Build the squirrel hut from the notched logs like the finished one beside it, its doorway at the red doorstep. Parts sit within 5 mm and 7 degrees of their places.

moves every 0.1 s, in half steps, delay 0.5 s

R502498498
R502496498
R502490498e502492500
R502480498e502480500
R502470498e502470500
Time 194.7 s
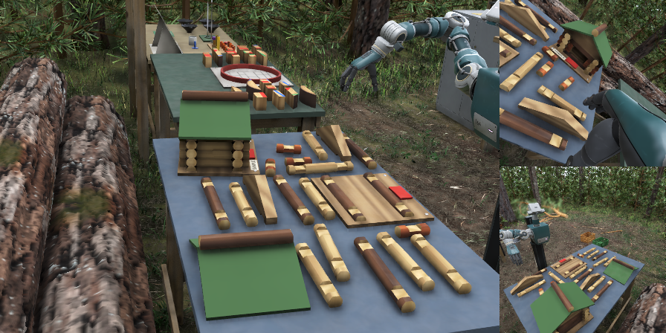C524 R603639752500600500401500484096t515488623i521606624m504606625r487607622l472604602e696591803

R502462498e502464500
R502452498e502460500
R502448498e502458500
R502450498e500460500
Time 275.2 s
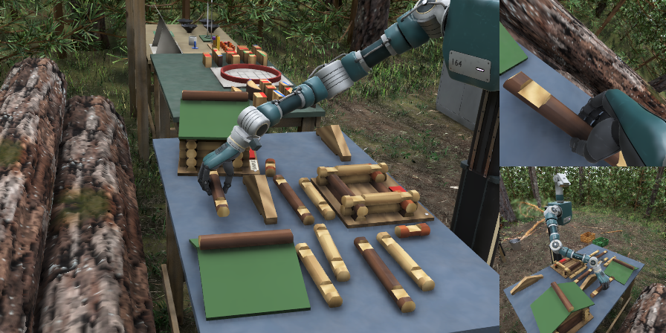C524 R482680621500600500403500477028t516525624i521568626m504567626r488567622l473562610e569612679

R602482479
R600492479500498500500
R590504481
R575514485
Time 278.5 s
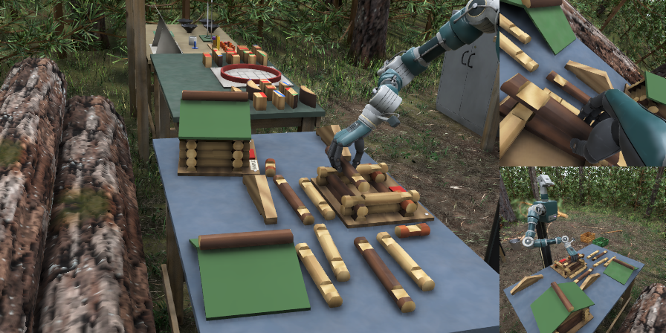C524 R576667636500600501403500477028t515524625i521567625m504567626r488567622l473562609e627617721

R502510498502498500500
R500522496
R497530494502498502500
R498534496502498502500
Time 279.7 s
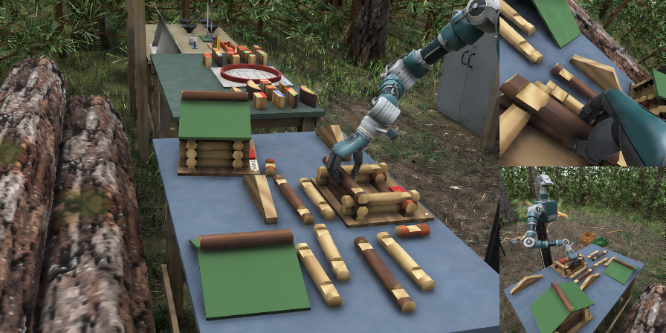C524 R575676636499600502403500475028t515524624i521567625m505567626r488568622l473563609e629620719

Rt500499500l500502500
Rt500499500i500502500m500502500r500502500l500503500
Rt500498500i500502500m500503500r500503500l500503500
Rt500495500i500506500m500506500r500506500l500507500
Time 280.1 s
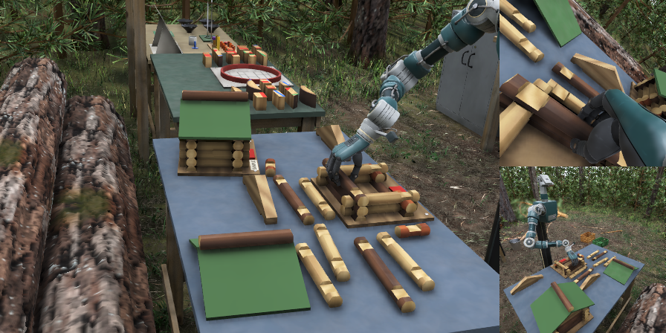C524 R575678636499600502403500475028t515524625i521567626m504567626r488568622l473563609e630620719

R502498498t500492500i500509500m500509500r500509499l500514500
Rt500494500m500507499l499513500
Rt500497500
hold
R504490500t500502500i500498500m500498500r500498500l500499500
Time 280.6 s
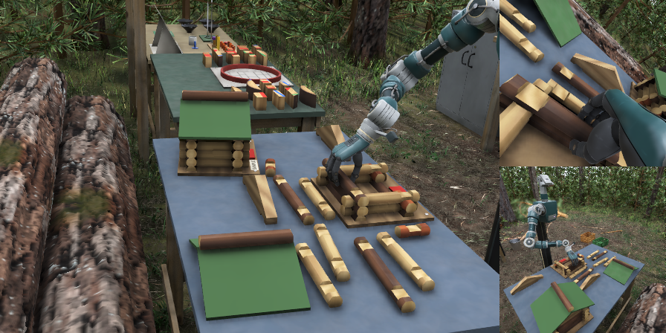C524 R575678636499600502403500475033t515522625i521570626m504570626r488570622l473566609e630620719

R504470500
R497448506
R483434522500502502500
R465436543500506504500e482460536
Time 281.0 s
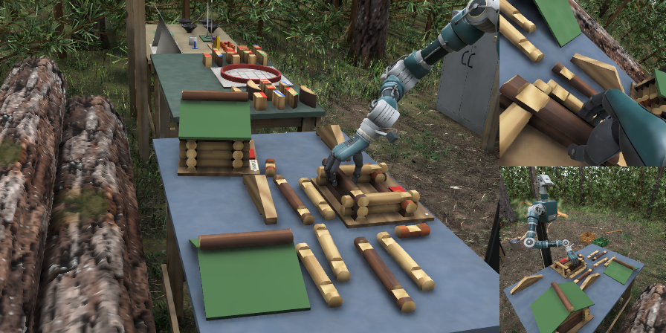C524 R575678636499600502403500475049t515515625i521578626m504578625r488579621l473580609e629620719

R449448561499508504500e486454546
R437462574499510506500e492456549
R433476579499512506500e498460547
R434486581499512506500
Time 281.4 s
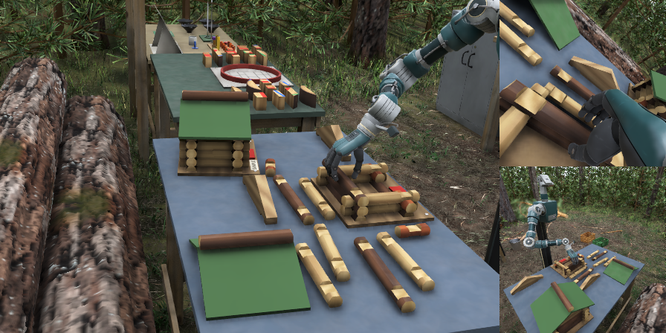C524 R575672637499600502403500475045t515516625i521576626m504576625r488577621l473579609e628619720

R432494581497512506500
R432502581499512506500
R432508581499512506500
R431514579499510508500
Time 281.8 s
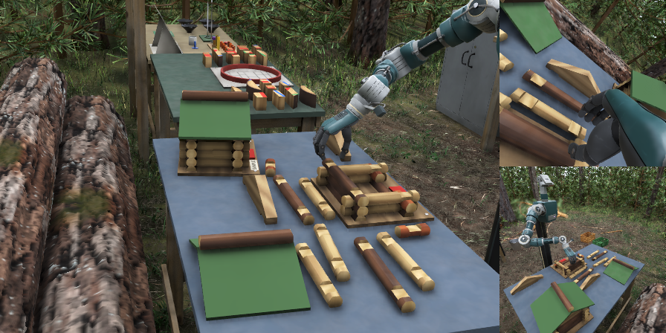C524 R565661649496600502402496481045t515517625i521576626m504576625r488577621l473579609e626610729

R433522579499510508500
R435530577499512506500
R439540572501512506500
R445548563501510506500e492512481
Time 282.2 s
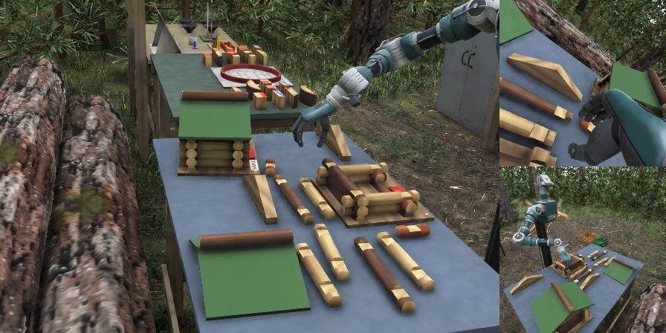C524 R549660666492600501401492489045t515517625i521576626m504576625r488577621l473579609e626604736

R458554550501506506500
R470556536500504504500
R486554518500504504500
R495540507
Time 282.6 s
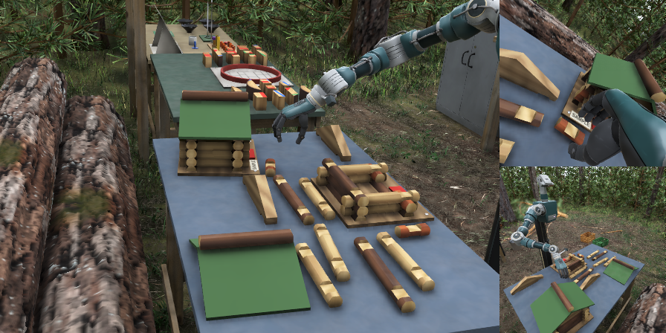C524 R534664683488599500401488497045t515517625i521576626m504576625r488577621l473579609e626602738

R502520502
hold
R504498500500500500500
R502498500
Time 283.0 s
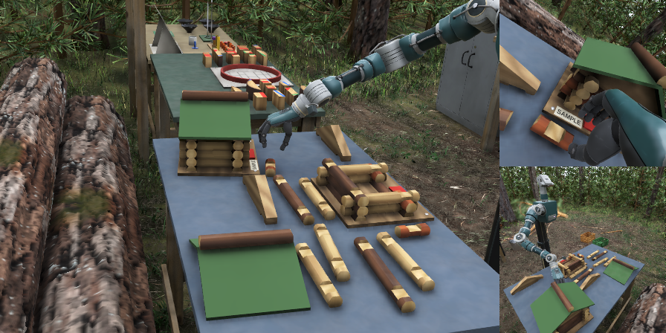C524 R524676694485599501401485502045t515517625i521576626m504576625r488577621l473579609e625606733

hold
hold
hold
R504514500
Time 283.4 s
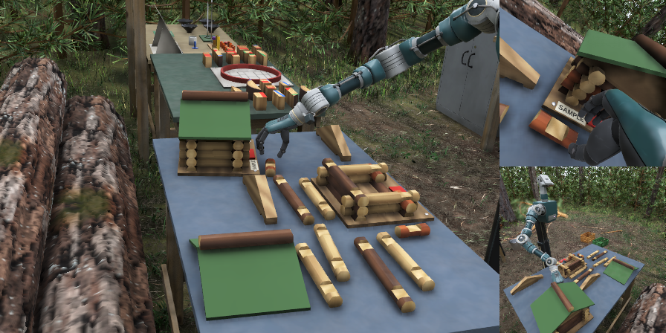C524 R523681696484599501401484504045t515517625i521576626m504576625r488577621l473579609e625609730

R506530499
R506536497500500502500
R504532498
R502524500
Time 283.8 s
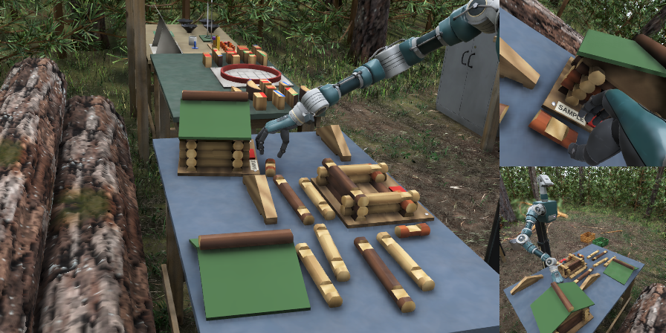C524 R523681696484599501401484504045t515517625i521576626m504576625r488577621l473579609e625608730

R502516500t500504500i500497500m500497500r500497500l500496500
R502510500t500509500i500491500m500491500r500492500l500491500
R504506500t500513500i500487500m500488500r500488500l500487500
Rt500512500i500488500m500488500r500488500l500488500
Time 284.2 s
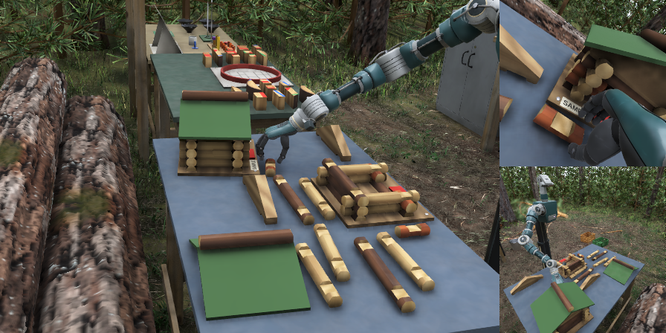C524 R523688696484599501401484504045t515517625i521576626m504576625r488577621l473579609e625611727

Rt501505498i500498499m500500499r500495500l500496500
Rt501513496i499496498m500499498
Rt502522493i499492497m500497497
Ri499490497m500495498
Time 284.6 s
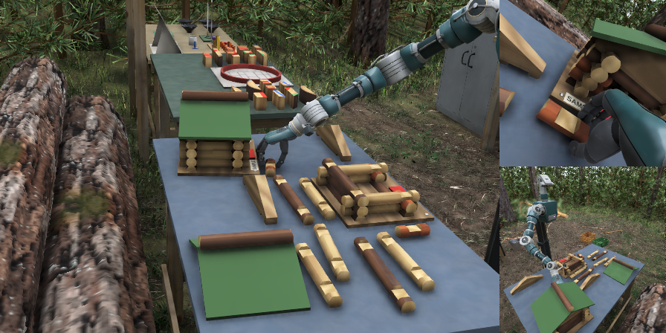C524 R523691696484599501401483504034t515522625i521571626m504571626r488572621l473573609e625613725

Rt502520494i500486496m500492497r500498500l500498500
hold
Rt501520494
Rm500492498
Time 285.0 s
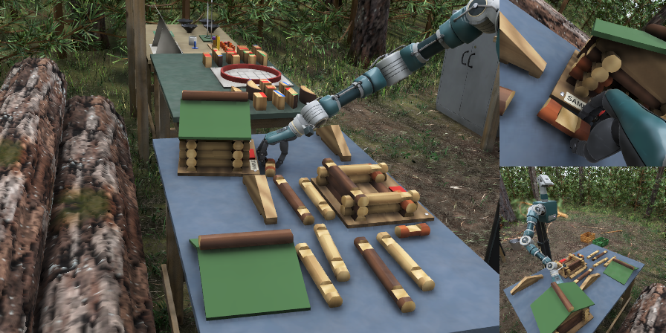C524 R523692696483599501401483504030t515525624i521569626m504570625r487564621l472566609e625613725

R502496498
hold
hold
hold
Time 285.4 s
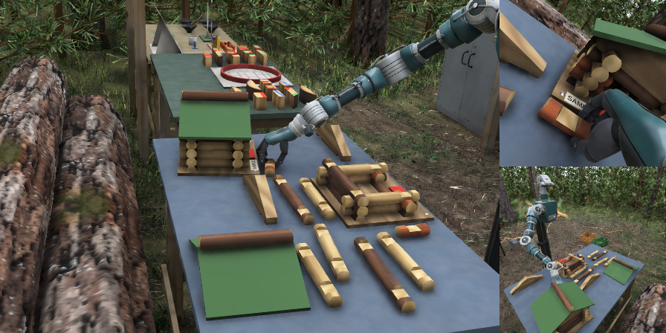C524 R523692696483599501401483504028t515526624i521569625m504570625r487563621l472565609e625613724

R508474499
R514450496
R528428495500498500500
R545420490500496500500e514454565
R567418486500494500500
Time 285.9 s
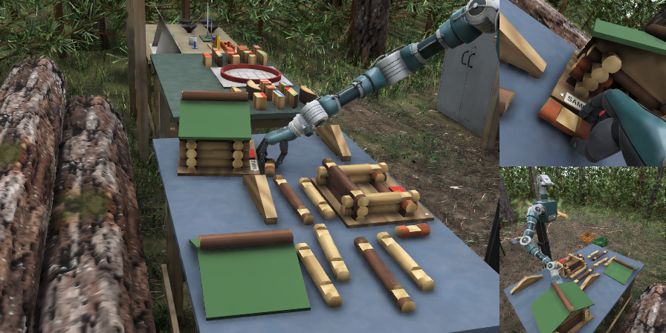C524 R523691696483599501401483504028t515526624i521569625m504570625r488562621l472565609e625613724

R584426481500492498500
R596438480500490498500
R602448479500490498500
R606458477500490498500
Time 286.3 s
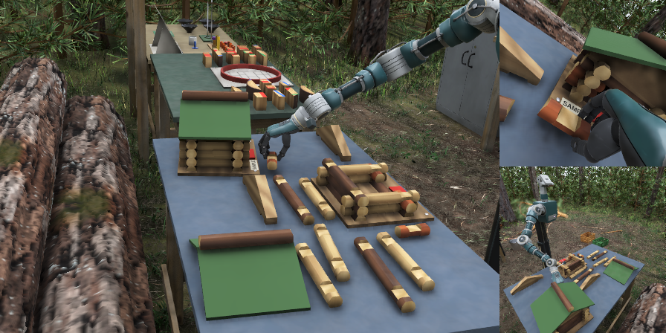C524 R526683695483599501401483503028t515526624i521569625m504569625r488562621l472565609e627610731

R608468476500490498500
R610476476500490498500
R612482476500490500500
R614492476500488500500
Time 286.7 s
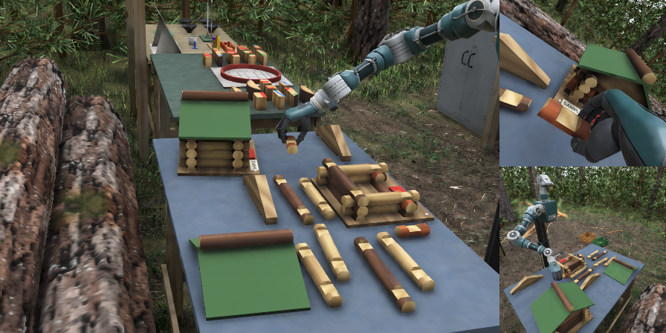C524 R541667692483599501401483498028t515526624i521569625m504569625r488562621l472565609e632598746

R614498474500488498500
R612508474500490498500
R606516477500490498500e513498506
R594528480500490500500e519514506
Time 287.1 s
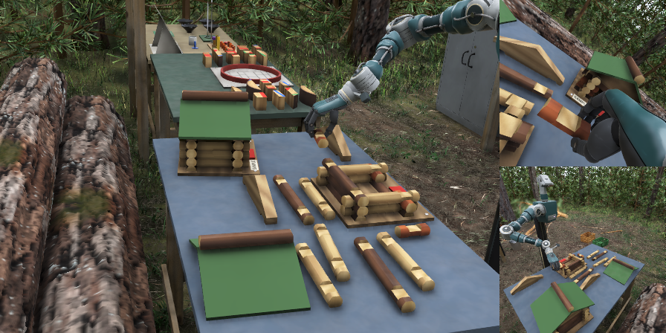C524 R563660687483599500402483490028t515526624i521569625m504569625r488562621l472565609e637587755

R576538482500492500500e522530501
R551544488e526540499
R527542493500498498500
R514526496
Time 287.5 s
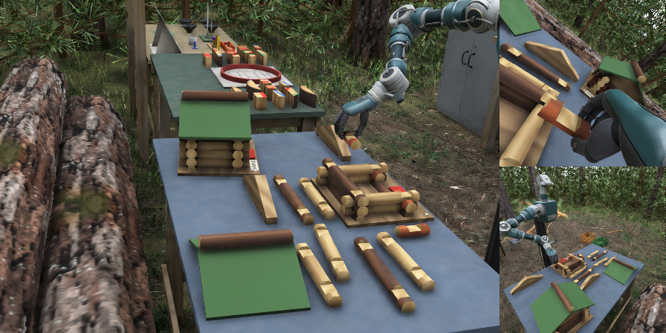C524 R587660681483599499403483483028t515526624i521569625m504569625r488562621l472565609e640581759

R506510499
hold
hold
hold
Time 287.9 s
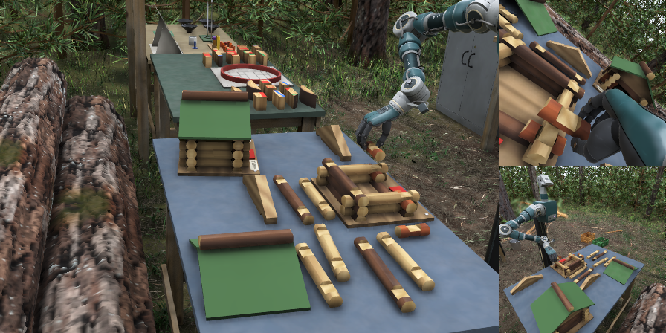C524 R603667678484599498404483477028t515526624i521569625m504569625r488562621l472565609e645587759

hold
R500500498
hold
R500500498
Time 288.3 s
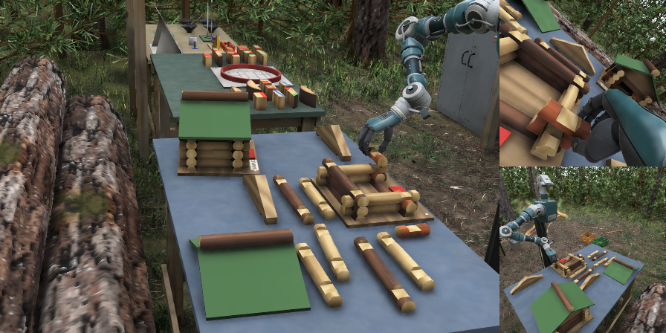C524 R604671678484599497404484477028t515526624i521569625m504569625r488562621l472565609e647590759

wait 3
R504510500498500502500
R506520499497500504500
R506524499
R502522500
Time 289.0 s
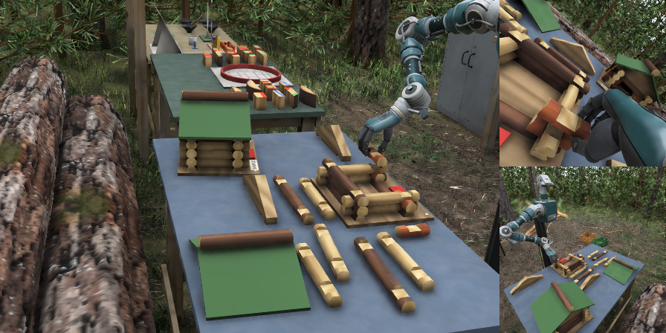C524 R604671678484599497404484477028t515526624i521569625m504569625r488562621l472565609e647590759

R500518498
R500512498
R502508498
R502506500t501515496i499490497m501493498
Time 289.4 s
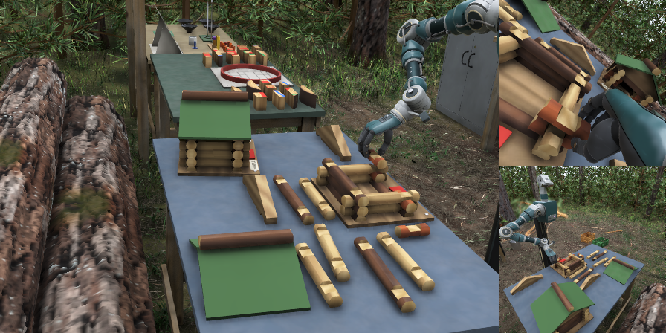C524 R604674678483598496404482477028t515526624i521569625m504569625r488562621l472565609e648592758

Rt500505499i500497499m500498499
R502498500t500499500i500501500m500501500r500501500l500501500
Rt500499500i500501500r500502500l500502500
Rt500499500i500502500m500502500r500503500l500503500
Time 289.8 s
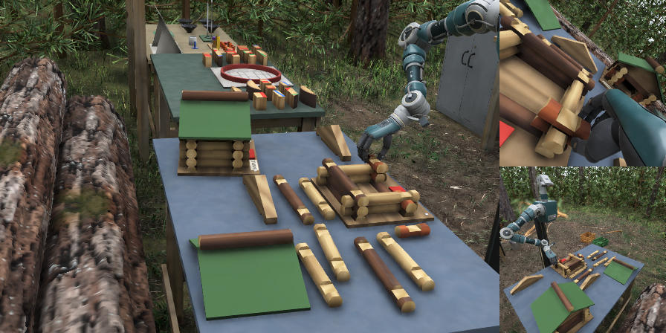C524 R604677678483598496404482477028t515526624i521569625m504569625r488562621l472565609e650595758

Rt500498500i500502500m500503500r500503500l500503500
R502498498t500494500i500505500m500506500r500507500l500507500
Rt500491500i500507500m500507500r500511500l500512500
Rt500493500m500505500r500512500l500511500
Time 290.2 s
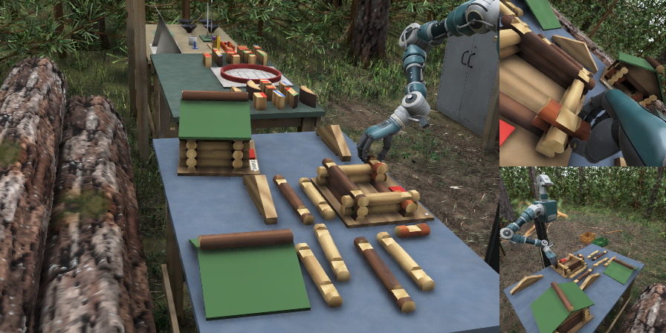C524 R604678678483598496404482477031t515524624i521570625m504571625r487563621l472565609e650595758

Rm500502500l500508500
Rl500503500
R502488498r500502500l500502500
R502466498
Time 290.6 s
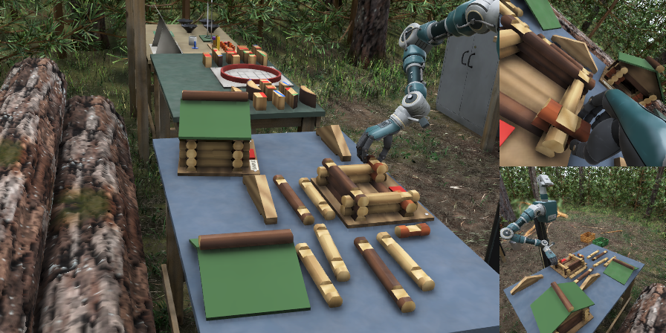C524 R604677678483598496404482477039t515520624i521574625m504575625r487569621l472571609e650595758

R502448488502492500500
R504440467502482498500
R505444447502474498500
R506456433501466496500
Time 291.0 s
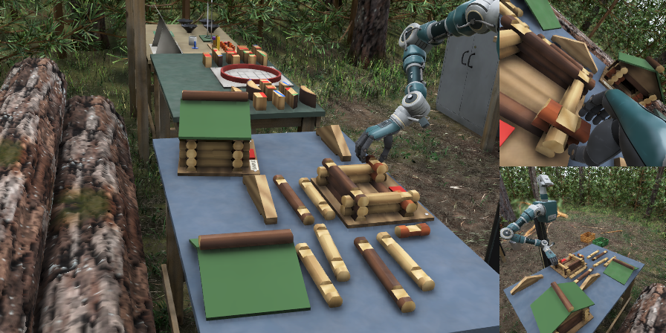C524 R604677678483598496404482477049t515515624i521578625m504578625r487579621l472581609e650595758

R505470427501462496500
R505478425501462496500
R507486427502462498500
R507490427502462498500
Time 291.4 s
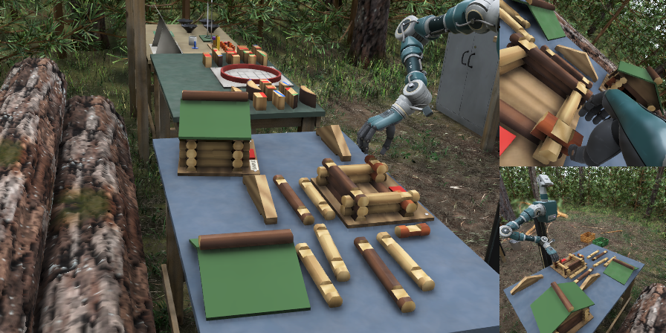C524 R604667674484599495406483469049t515515624i521578625m504578625r487579621l472582609e646589759

R507492427502464498500
R507494425502462498500
R507498427504462498500
R507500427504462498500
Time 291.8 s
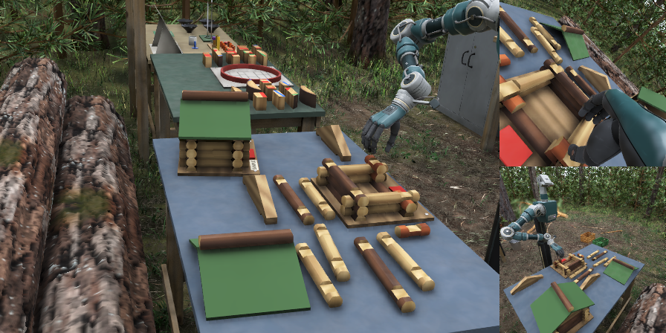C524 R605661658488599493417487445049t515515624i521578625m504578625r487579621l472582609e642592755

R507502427504462498500
R505504427502462498500
R505506427502464498500
R507508429504464500500
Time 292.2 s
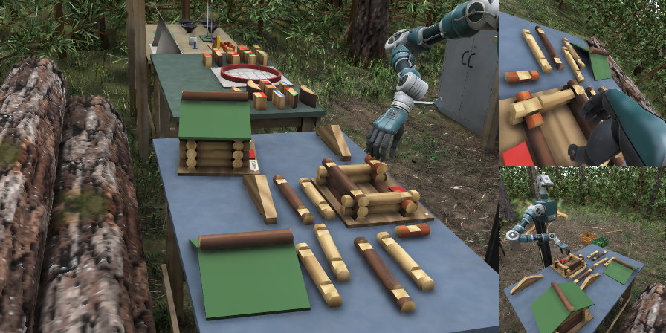C524 R607660643492599493435489424049t515515624i521578625m504578625r487579621l472582609e636600748

R509510428504462500500
R507514427504462500500e459506431
R507518427504462500500e461504426
R507522427504464501500
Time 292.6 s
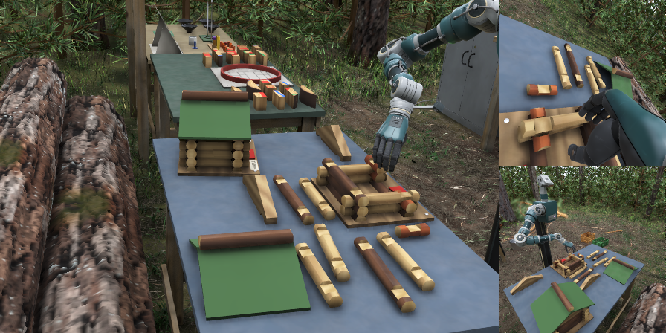C524 R607660627497600494458493409049t515515624i521578625m504578625r487579621l472582609e628606736

R507528427502464502500
R507534429502464500500
R506542435502466500500
R507548443502470502500
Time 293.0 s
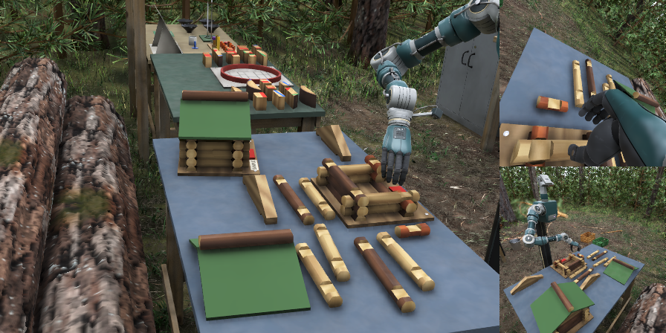C524 R608663612499600496484496401049t515515624i521579625m504578625r487579621l472582609e620609721

R505552457502478502500
R505550473502488502500
R503538490500494502500
hold
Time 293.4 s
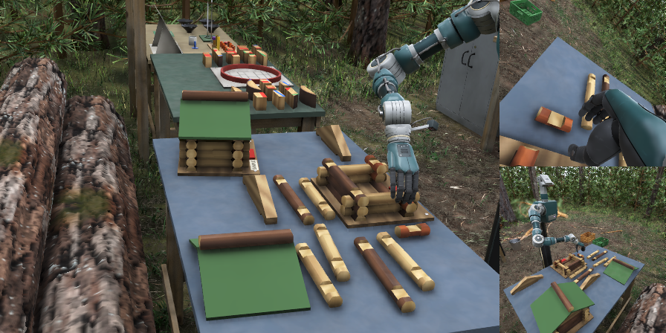C524 R609670597500600499511499401049t515515624i521579625m504578625r487579621l472582609e614611704

hold
hold
hold
R504518498
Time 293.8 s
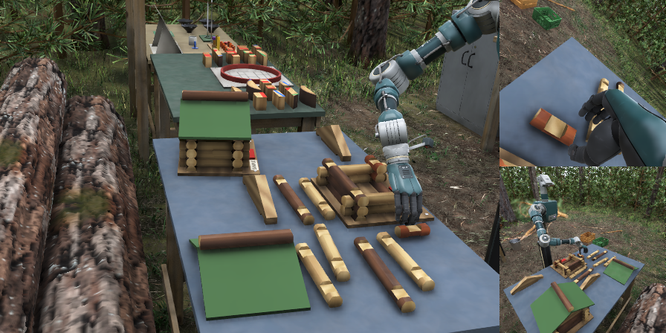C524 R610681589499600501525501403049t515515624i521579625m504578625r487579621l472582609e614614691

R504534498500502498500
R504538500
R502532500
R502526500
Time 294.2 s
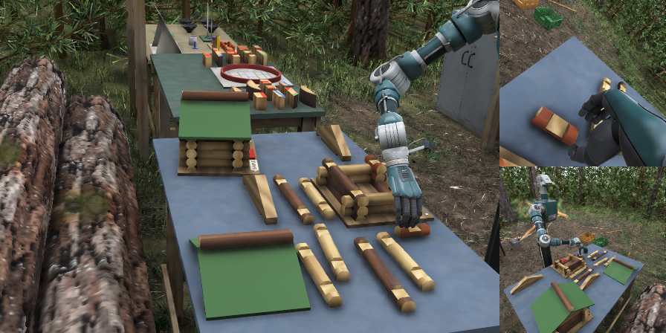C524 R610682589499600500525500403049t515515624i521579625m504578625r487579621l472582609e614615690

R502520500t500503500i500497500m500497500r500497500l500497500
R502512500t500509500i500492500m500491500r500492500l500491500
R504506500t500512500i500488500m500488500r500488500l500488500
R502502500t500511500i500488500m500488500r500488500l500488500
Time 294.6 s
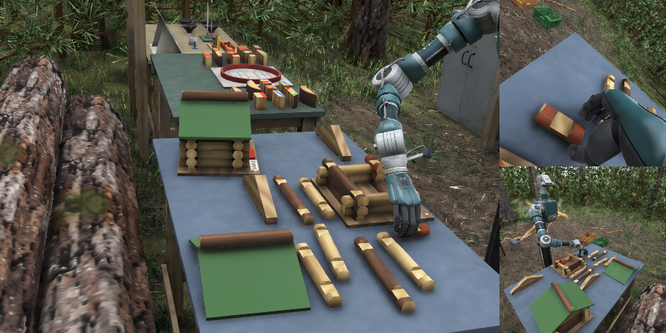C524 R610688589500600500524500403049t515515624i521579625m504578625r487579621l472582609e616617689

Rt500510500i500489500m500494500r500489500l500490500
Rt501503499i500498499m500499499r500495500l500495500
Rt501512497i500496498m500497498
Rt502520494i499492497m500495498
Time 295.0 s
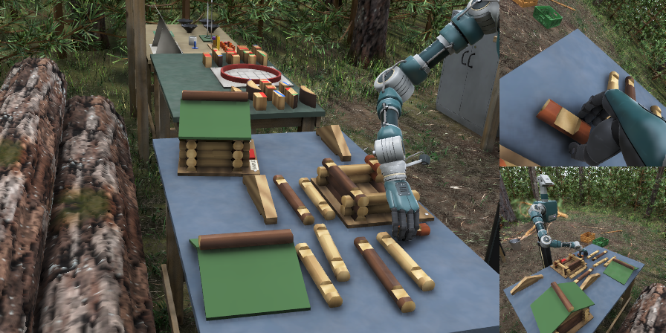C524 R610692589500600500524500403039t515520624i521573625m504573626r487574622l472576609e618618687

Rt502521494i499489497m500494498
Rt502521494i499487497m500492498r500499500l500499500
Rt501520494m501491497r500498500l500498500
hold
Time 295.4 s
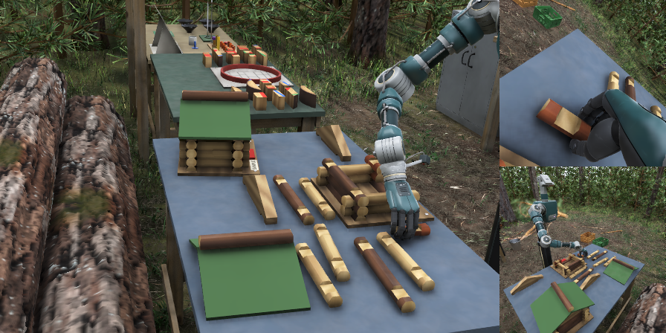C524 R610692589500600500524500403030t515523625i521568626m504568626r487563622l472565609e618618687

R504498500
hold
R504500500
hold
hold
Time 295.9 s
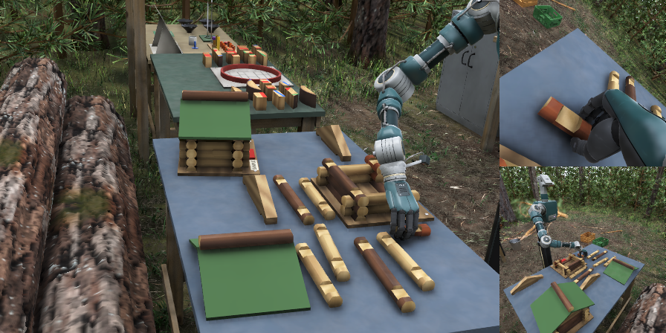C524 R610692589500600500524500403028t515526624i521568626m504568626r487562622l472564609e618619687

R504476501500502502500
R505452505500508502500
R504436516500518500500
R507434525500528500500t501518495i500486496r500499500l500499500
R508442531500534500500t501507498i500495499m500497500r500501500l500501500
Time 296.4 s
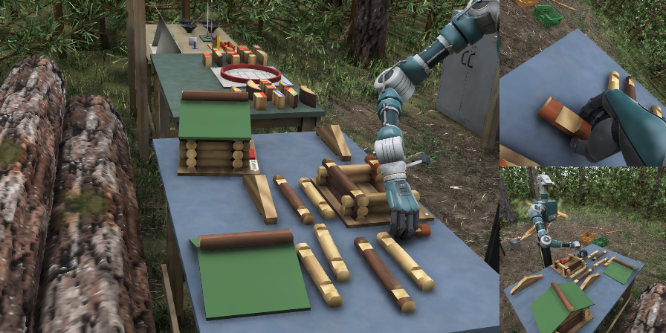C524 R610692589500600500524500403028t515526624i521568626m504568626r487561622l472563609e618619687

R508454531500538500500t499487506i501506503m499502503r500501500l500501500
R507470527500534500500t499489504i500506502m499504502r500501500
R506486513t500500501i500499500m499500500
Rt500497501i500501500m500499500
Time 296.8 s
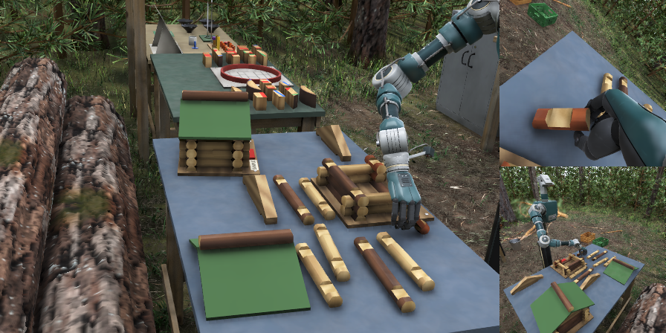C524 R610684591499600500518500402004t516541620i520558623m505561623r487561622l472563609e616617692

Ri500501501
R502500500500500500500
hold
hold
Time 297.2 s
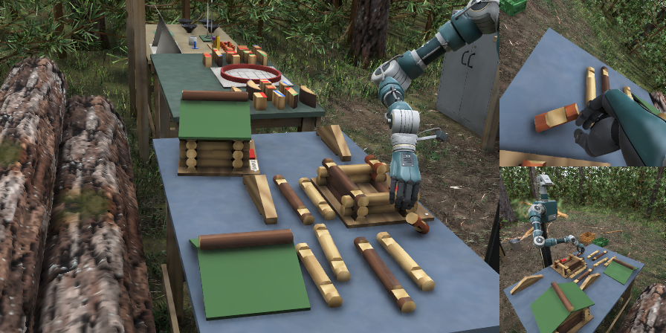C524 R611674597499600500493500400010t515536623i521560625m504561625r487562622l472563609e618617702

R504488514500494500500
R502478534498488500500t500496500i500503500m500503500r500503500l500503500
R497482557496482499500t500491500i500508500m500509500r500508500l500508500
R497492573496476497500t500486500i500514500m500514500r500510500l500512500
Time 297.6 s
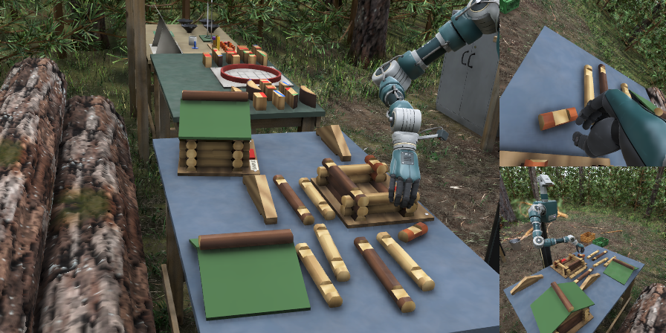C524 R611674598499600500491500400012t515534624i521561625m504561625r487562622l472564609e619617703

R498504577496474497500t500485500i500515500m500515500r500511500l500513500
R497512569496474497500r500511500l500510500
R496522551498480496500l500506500
R498526532498488498500
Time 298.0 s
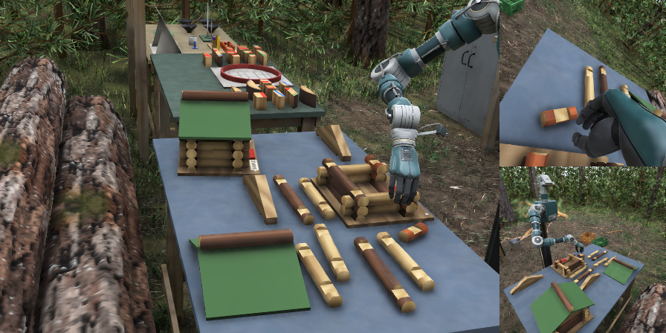C524 R611672601499600499495499400014t515533624i521561626m504561625r487562622l472564609e618615707

R502518514500494498500
R502508504
hold
hold
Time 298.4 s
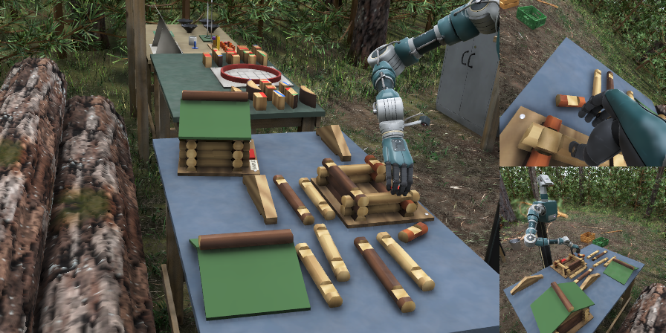C524 R610672616502600495513495401045t515517624i521577626m504577625r487575622l472579609e617606720

R503482492500496502500
R503468479500492502500
R505464457502484502500
R504472439502478502500
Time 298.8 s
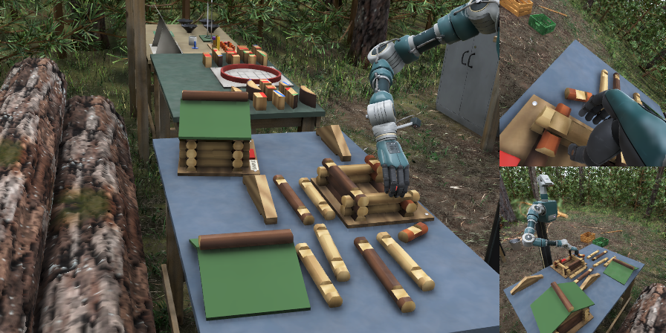C524 R610676621503600495518494402049t515515624i521579626m504579625r487579622l472581609e617605722

R505482425502472504500
R506492419504468503500
R507504414504466503500
R505516415502468504500
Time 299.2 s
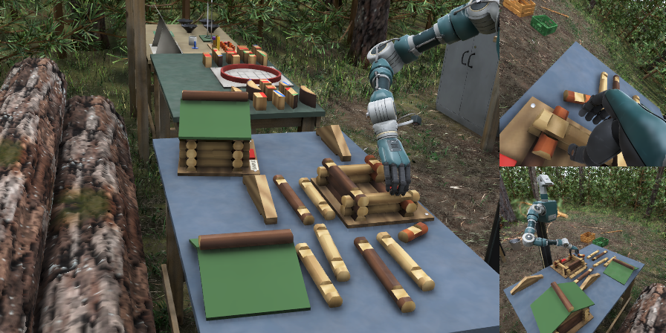C524 R610673619503600495521494402049t515515624i521579626m504579625r487579622l472581609e616605721

R504530421500470504500
R505540431500474504500
R504548451500480504500
R502552471500488502500
